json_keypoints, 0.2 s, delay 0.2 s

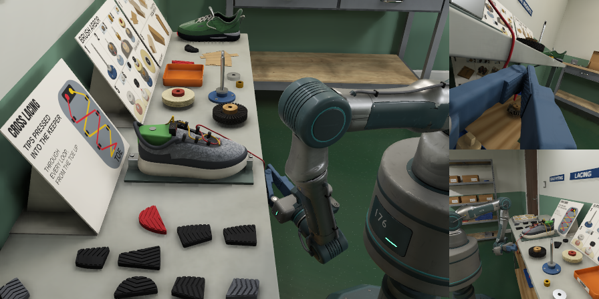R 394 -226 805, 20 -95 23, -98 -21 -1, 0. Base. Camera 849 650 1502, -29 -79 -54, -94 34 2
{"arm": {"points": [370.4, -111.8, 776.4, 404.0, -223.9, 804.6, 384.4, -228.0, 804.5]}, "base": [0.0, 0.0, 0.000]}

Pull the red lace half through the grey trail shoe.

{"arm": {"points": [370.3, -112.3, 776.4, 411.2, -222.9, 804.7, 377.0, -230.1, 804.3]}}
